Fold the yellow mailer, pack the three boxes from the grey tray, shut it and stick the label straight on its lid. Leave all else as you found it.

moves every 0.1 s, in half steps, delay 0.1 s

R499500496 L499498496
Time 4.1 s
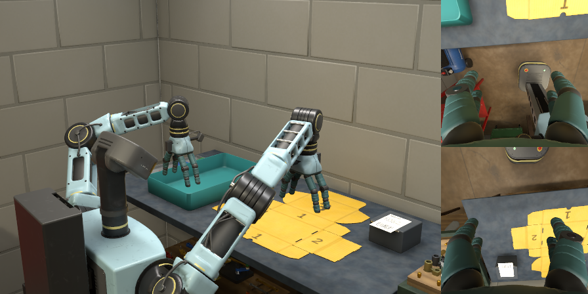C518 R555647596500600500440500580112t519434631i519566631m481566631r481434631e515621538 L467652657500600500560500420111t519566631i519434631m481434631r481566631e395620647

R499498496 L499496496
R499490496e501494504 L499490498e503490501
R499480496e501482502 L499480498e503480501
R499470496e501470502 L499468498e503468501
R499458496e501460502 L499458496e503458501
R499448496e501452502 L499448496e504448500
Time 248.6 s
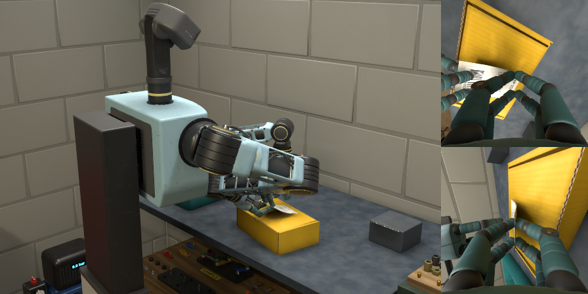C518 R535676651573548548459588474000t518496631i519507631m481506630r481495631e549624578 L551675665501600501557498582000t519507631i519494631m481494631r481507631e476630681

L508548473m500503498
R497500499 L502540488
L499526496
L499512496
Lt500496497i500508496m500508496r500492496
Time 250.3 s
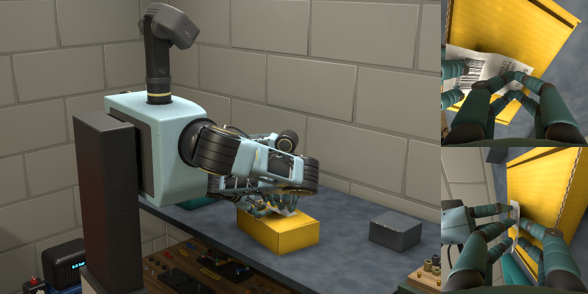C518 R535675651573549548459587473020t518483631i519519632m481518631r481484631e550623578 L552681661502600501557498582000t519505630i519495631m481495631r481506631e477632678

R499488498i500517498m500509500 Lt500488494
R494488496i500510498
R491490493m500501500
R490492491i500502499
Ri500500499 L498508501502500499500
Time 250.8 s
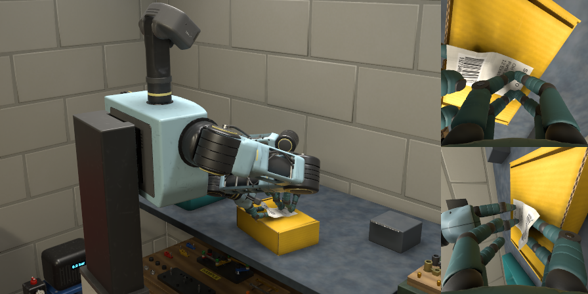C518 R535673651573548548459588474045t518475631i519535630m481527631r481475631e550623578 L552681661502600501557498582000t519505630i519495631m481495631r481506631e477632678

Ri500498500m500499500
Ri500496500m500498500 Lm500520489
Ri500495501
Ri500495501
Ri500495501
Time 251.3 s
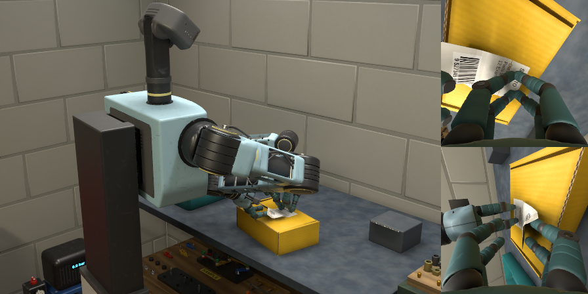C518 R535673651573549548459587473040t518475631i519531630m481526631r481475631e550623578 L552681661503600501557497582000t519505631i519495631m481495631r481506631e477632678

hold
R501500502i500497500
Ri500498500
hold
hold
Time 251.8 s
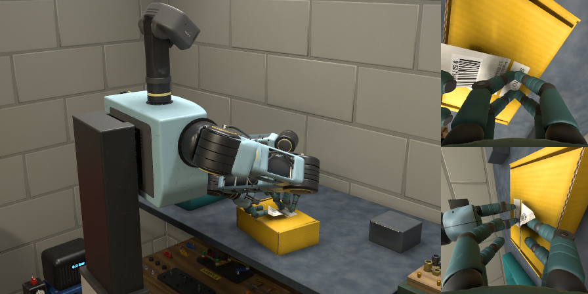C518 R535673651573549547459587473036t518475631i519527631m481525631r481475631e550623578 L552681661503600501557497582000t519505631i519495631m481495631r481506631e477632678

R500502500498500501500
R500506500497500503500 L498510501
R500508500496500506500 L498512501
R500510500494500511500 L498514501
R500510500492500512500
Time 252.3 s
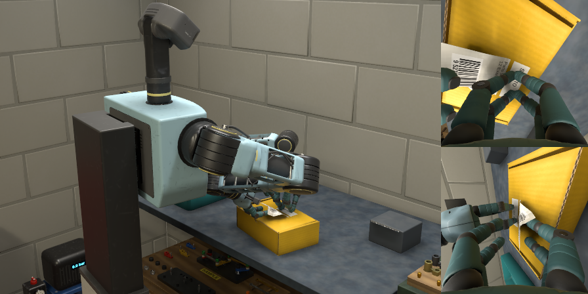C518 R534674651572552546456585472036t518475631i519526631m481525631r481475631e550623578 L552681661503600501557497582000t519505631i519495631m481496631r481506631e477632678

R500510500492500512500
R500508500495500509500i500501500
R500504500
R499502498
R497500497
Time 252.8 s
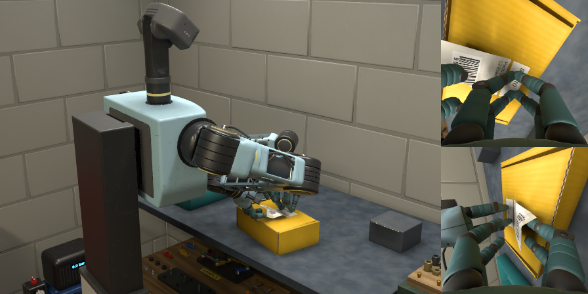C518 R534675651569557544452582469036t518475631i519527631m481525631r481475631e551623577 L552681661503600502557497582000t519505631i519495631m481496631r481506631e477632678

R495500498
R494500496
R492500497i500501501
R491500495i500502501
Ri500499500
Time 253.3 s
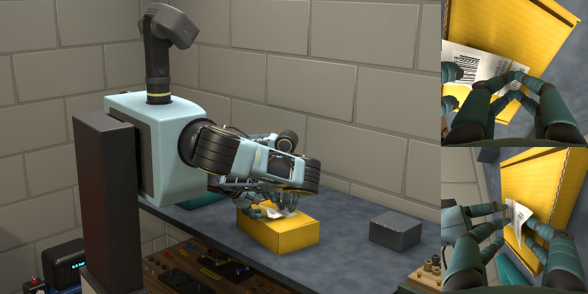C518 R533675650569557544452582469037t518475631i519527631m481525631r481475631e550624577 L552681661503600502557497582000t519505631i519495631m481496631r481506631e477632678

hold
hold
R497500497
R494498496i500499500
R491500493
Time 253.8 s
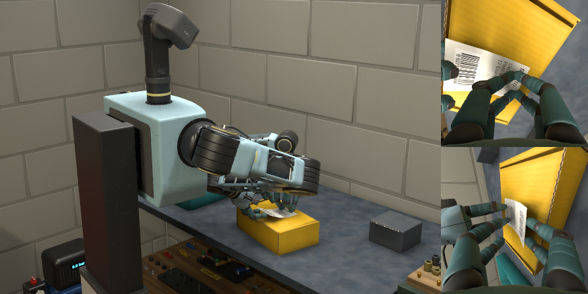C518 R532675650569557544452582469035t518475631i519526631m481525631r481475631e550624577 L552681661503600502557497582000t519505631i519495631m481496631r481506631e477632678

R489500494
R486500493
R489500494
R491500495
hold
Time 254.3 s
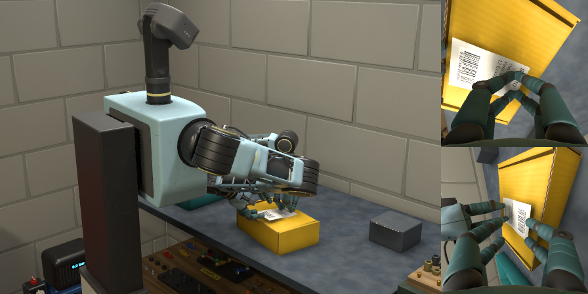C518 R530675648569557544452582469035t518475631i519525631m481525631r481475631e550624577 L552681661503600502557497582000t519505631i519495631m481496631r481506631e477632678

hold
hold
hold
R481490473500508500500t500492500i500508500m500508500r500492500 L493494499501502502500
R467480444501516497500 L486476493501506502500
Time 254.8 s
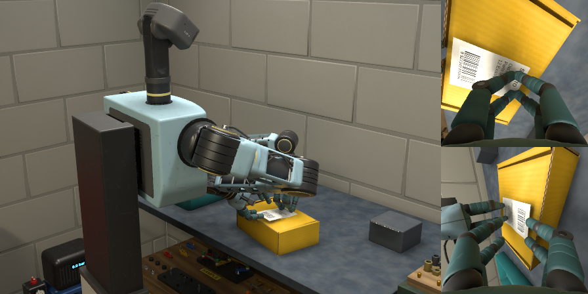C518 R529675647569557544452582469037t518473631i519526631m481526631r481474631e549625577 L552681661503600502558497582000t519505631i519495631m481496631r481506631e477632678

R468472420502526499500m500507500e495484519 L468472479501516502500
R485470405502536499500e506412552 L449476465500526500500
R510470397500542500500e512374558 L440494459500530500500
R535472393497548499500e515372542 L445508466501530502500
R549474392496550500500e516390517 L462524476501524502500
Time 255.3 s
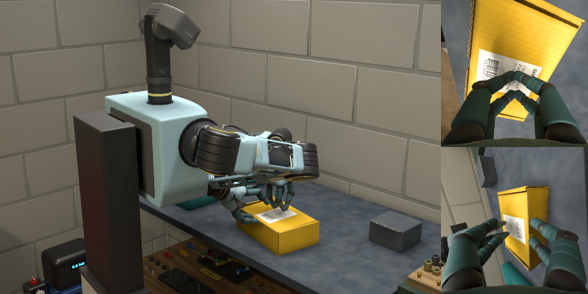C518 R529669627578557526445582483050t518467631i519533631m481533631r481467631e550611585 L543679655503600502571497570000t519505631i519495631m481495631r481506631e472635682

R553474392496550501500e521412494 L480530487501516502500
R553476392497550503500e525428477 L493526492m500519489
R548476399499548503500e525440471 Lt500494497i500510495m500511495r500490495
R535484426498534501500e520458475 Lt500499499i500504498m500504498r500496498
Re511478485 L497506497m500503498r500497498
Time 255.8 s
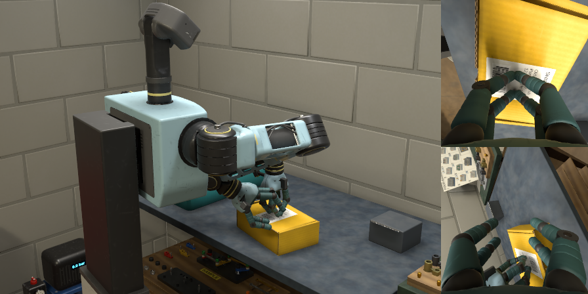C518 R538665608581559502441581499050t518467631i519533631m481533631r481467631e555596581 L542682654503600502575497567000t519507631i519495631m481495631r481507631e470636682

R508496484498510501500 L491490493500504500500t500496498i500507497m500507497r500493497
R504498494 L482476488500508500500t500491496i500514493m500514493r500485493
L463476478500516500500t500487494i500519490m500519490r500480490
L449488471501522502500
L455512473501522502500
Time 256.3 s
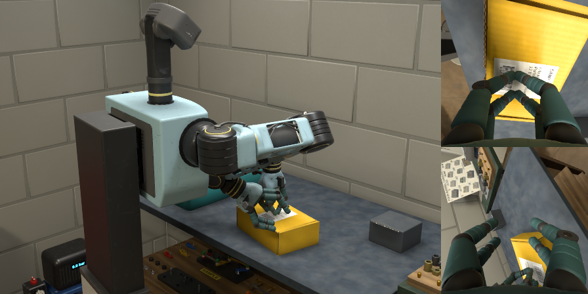C518 R539665607581559499441581500050t518467631i519533631m481533631r481467631e555595580 L536679651503600502580497560000t519506630i519495630m481495631r481506631e468636684

L472528483m500519490r500481490
L485526491t500487494i500519490m500520490r500480490
L494516496500504500500
Lt500491495i500515492m500515492r500485492
Lt500498499i500505498m500505498r500495498
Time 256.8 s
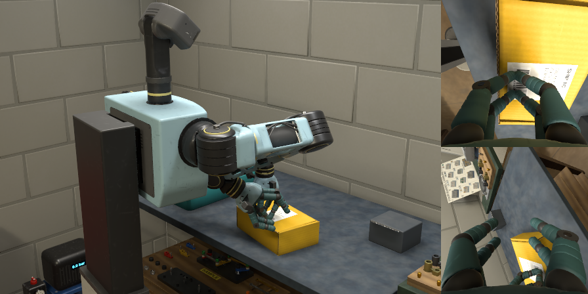C518 R539665607581559499441581500050t518467631i519533631m481533631r481467631e555595580 L534682649503600502583497555000t519506630i519495631m481496631r481507631e465638684

Lt500499499i500503498m500503498r500496498
Lr500496498
Lt500493497i500510495m500510495r500489495
Lt500488495i500517491m500517491r500482491
L500490500t500491496i500513493m500513493r500485493
L500462500501498502500t500506500i500497499m500497499r500502499
L494434513500494500500t500520501i500478501m500477501r500520501e508472520
L483416537500490500500t500525501i500471501m500471501r500527501e498446548
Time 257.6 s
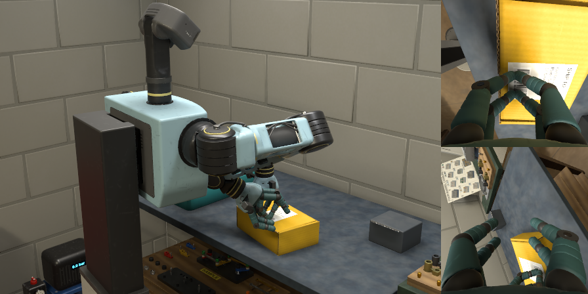C518 R539665607580559499441580500050t518467631i519533631m481533631r481467631e555595580 L534678650503600502583497556004t519512630i519492630m481491630r481510630e466636685

L470418564500488500500t500521501i500475501m500475501e478424574
L459424590500486500500i500486500m500486500r500513500e457422580
L451432608498484501500e439432574
L448436618498484501500
L447438621498482501500
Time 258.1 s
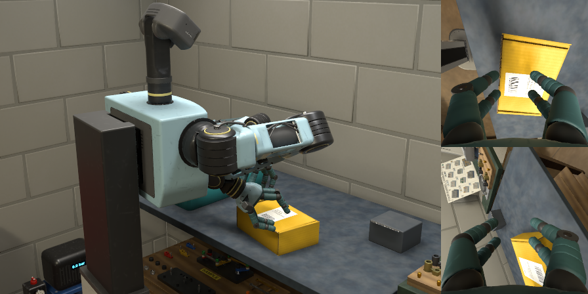C518 R539665607581559499441581500050t518467631i519533631m481533631r481467631e555595580 L527664665503600502578497563049t519533631i519467631m481467631r481532631e457623699

L447438621501482502500
L455450598501486502500
L471466561
hold
hold
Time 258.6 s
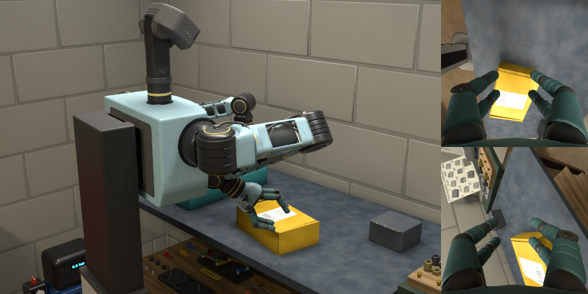C518 R539665607581559499441581500050t518467631i519533631m481533631r481467631e555595580 L518654685503600501571497570049t519533631i519467631m481467631r481533631e446617706

hold
hold
hold
hold
L499500498
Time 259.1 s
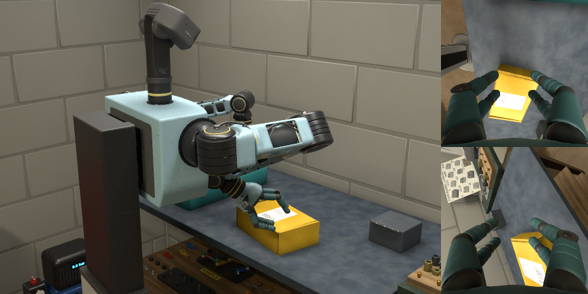C518 R539665607581559499441581500050t518467631i519533631m481533631r481467631e555595580 L518654685502600502571497570049t519533631i519467631m481467631r481533631e446617706

hold
hold
hold
hold
hold
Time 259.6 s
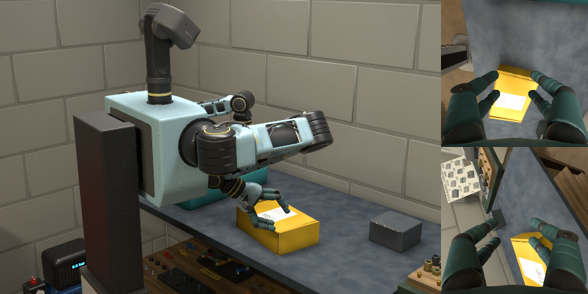C518 R539665607581559499441581500050t518467631i519533631m481533631r481467631e555595580 L518654685502600502571497570049t519533631i519467631m481467631r481533631e446617706

done
